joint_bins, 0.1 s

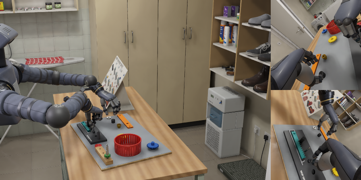R joints 86 41 -97 117 61 -48 36, 487 -37 69, 4 4 -100, 64 77 6, 0, tips 15 37 124, 16 53 125, 7 44 65, -10 42 58, -22 41 52. L joints 61 44 -65 101 62 -46 9, 597 92 77, 19 -18 -96, -68 68 -26, 45, tips 15 -17 124, 21 -77 126, 4 -77 125, -12 -78 122, -27 -80 109. Torso joints 677. Base. Camera 399 -1708 828, 18 93 -32, 98 -19 -1

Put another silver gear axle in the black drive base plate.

127 128 128 128 127 128 128 0 128 128 128 128 128 128 128 128 128 128 128 128 128 128 128 128 128 128 128 128 128 128 120 128 128 128 128 128 128 128 128 128 128 128 128 128 128 128 128 128 128 128
